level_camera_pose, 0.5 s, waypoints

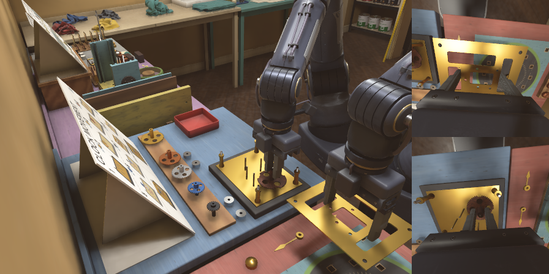R 137 495 593, 0 100 0, 50 0 -87, 20. L 241 448 400, 0 100 0, 50 0 -87, 88. Base. Camera 553, -3 55 83, 100 5 0
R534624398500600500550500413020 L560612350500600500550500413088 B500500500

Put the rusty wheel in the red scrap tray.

R534624398500600500550500413000 L560612350500600500550500414078
